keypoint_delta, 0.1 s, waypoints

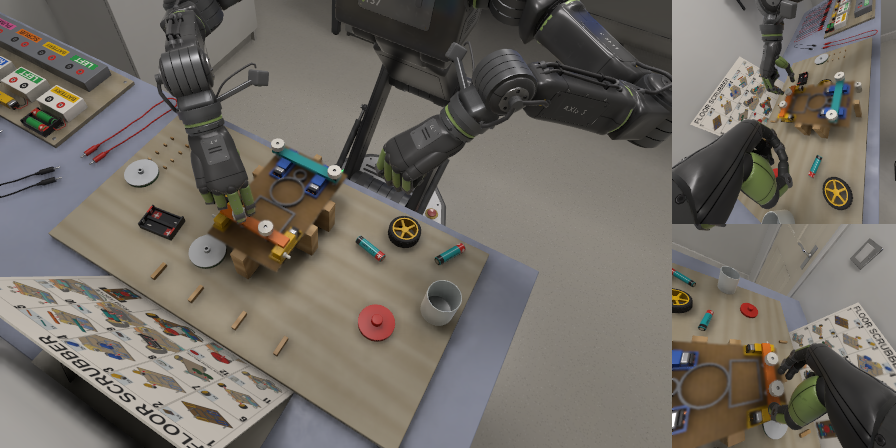R -154 652 459, 0 100 1, 39 1 -92, 42, tips 15 18 124, 24 75 125, 6 76 125, -10 40 66, -22 38 59. L 121 594 459, 1 100 1, 97 -1 24, 0, tips 17 -40 106, 20 -52 107, 7 -44 68, -10 -41 60, -22 -40 55. Base. Camera 1639, 2 85 53, 100 -2 0

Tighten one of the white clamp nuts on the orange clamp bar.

R497501493497500502501499494t500500500m500500500r500500500l500500500 L500499500500501501500501500t501499499i500502499m500500500r500500500l501500500 B500500500
